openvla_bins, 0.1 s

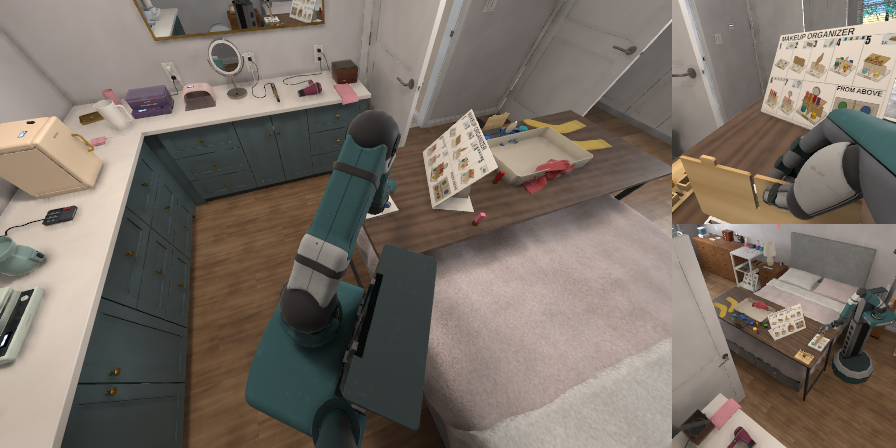R 188 -166 968, -21 -22 95, 93 -33 12, 0, tips 15 39 124, 20 54 125, 5 53 125. Base. Head -70 55. Camera 1648, 0 -57 -82

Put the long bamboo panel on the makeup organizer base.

128 128 128 128 128 128 0 128 128 128 128 128 128 128 128 128 128 128 128 128 128
